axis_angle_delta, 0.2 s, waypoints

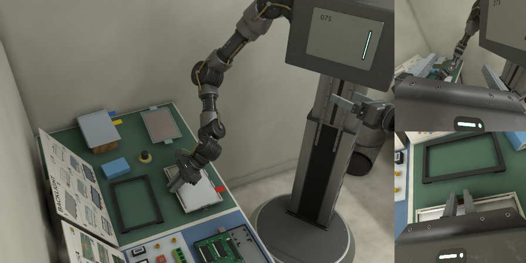R 533 -406 42, 56 -43 -71, -58 -82 3, 17. L 358 93 538, -35 -93 -9, -87 35 -35, 110. Base. Camera 1396 246 1244, -64 -40 -65, -53 85 -1

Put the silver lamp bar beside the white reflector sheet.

right position: 0.2 -0.2 -0.3; rotation: 0.79 -0.60 0.09 1.7; gripper: 0.0
left position: 0.1 0.1 0.0
base: -0.1 0.0 0.0
